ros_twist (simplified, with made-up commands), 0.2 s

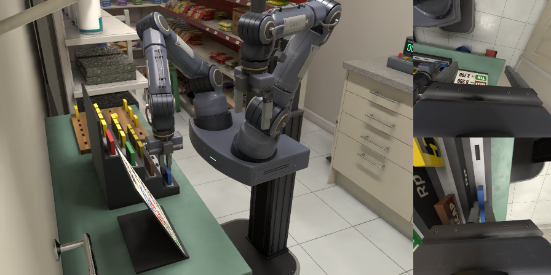R 381 100 72, 0 0 -100, -99 11 0, 11. L 241 361 330, 0 0 -100, 0 100 0, 110. Base. Camera 788 1098 724, -44 -78 -45, -87 49 0

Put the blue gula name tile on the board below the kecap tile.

right_twist: {linear: {x: 0.001, y: -0.003, z: -0.013}, angular: {x: -0.01, y: -0.01, z: 0.00}}
right_gripper: {position: 0.026}
left_twist: {linear: {x: 0.000, y: 0.000, z: 0.000}, angular: {x: 0.00, y: 0.00, z: 0.00}}
left_gripper: {position: 0.110}
cmd_vel: {linear: {x: 0.000, y: 0.000}, angular: {z: 0.00}}
